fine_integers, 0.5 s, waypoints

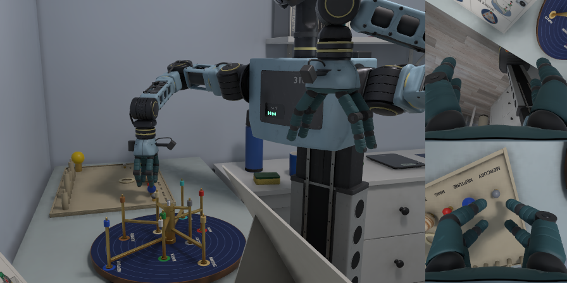R 310 -377 74, 0 0 -100, 77 64 0, 26, tips 19 -21 131, 19 22 131, -19 22 131, -19 -21 131. L 371 262 307, 0 0 -100, 0 -100 0, 112, tips 19 66 131, 19 -66 131, -19 -66 131, -19 66 131. Base. Camera 1007 615 448, -69 -70 -21, -71 70 0
30951,-37680,7392,13252,28455,1,2610,1896,-2061,13143,1857,2169,13079,-1857,2155,13070,-1857,-2101,13116,37131,26189,30689,-31402,-4,30,11170,1857,6610,13104,1857,-6606,13105,-1857,-6606,13105,-1857,6613,13102,0,0,0

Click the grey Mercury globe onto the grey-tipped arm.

31036,-37711,3858,13224,28455,8,2221,1896,-1911,13128,1857,1993,13169,-1857,1990,13159,-1857,-1913,13105,37114,26190,30694,-31405,-4,36,11170,1857,6610,13104,1857,-6606,13105,-1857,-6606,13105,-1857,6614,13102,-5,8,-1
